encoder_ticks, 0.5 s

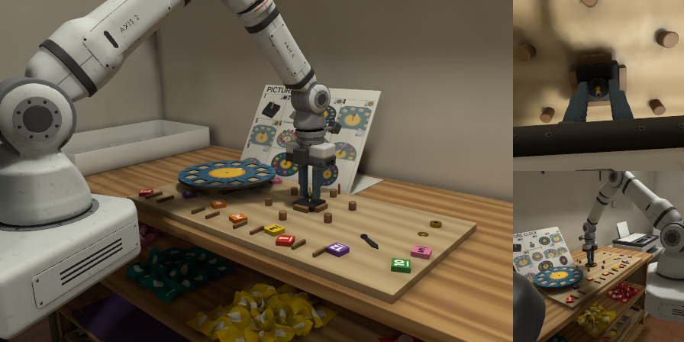R joints 31 47 96 0 37 -13, 550 -296 856, 0 0 -100, -33 -95 0, 25. Torso joints 533. Base. Camera -442 -612 1201, 88 40 -27, 41 -91 -3
2404,2579,3140,2052,2472,1906,25,533,0,0,2048

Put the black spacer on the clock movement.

2404,2596,3136,2052,2458,1905,15,533,0,0,2048
